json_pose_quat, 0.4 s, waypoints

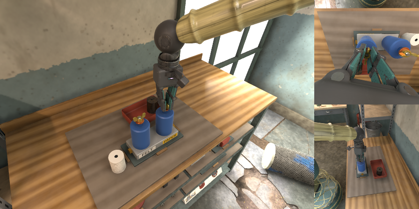R 675 73 196, -1 1 -100, 2 100 1, 15. Camera 247 271 593, 71 -27 -65, -35 -94 1
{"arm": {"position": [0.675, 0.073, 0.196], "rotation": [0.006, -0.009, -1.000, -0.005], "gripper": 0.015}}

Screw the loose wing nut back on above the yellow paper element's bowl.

{"arm": {"position": [0.675, 0.071, 0.198], "rotation": [0.006, -0.469, -0.883, 0.000], "gripper": 0.009}}
